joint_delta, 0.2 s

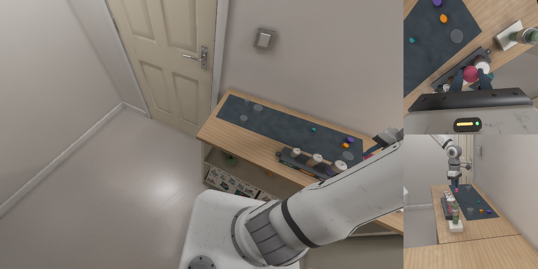R joints 50 24 106 1 49 -2, 386 -385 1032, 1 0 -100, -75 -67 -1, 34. Torso joints 549. Base. Camera -7 166 1568, 55 12 -83, 22 -98 0

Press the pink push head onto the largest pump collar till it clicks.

R528484513497503516489 B500500500
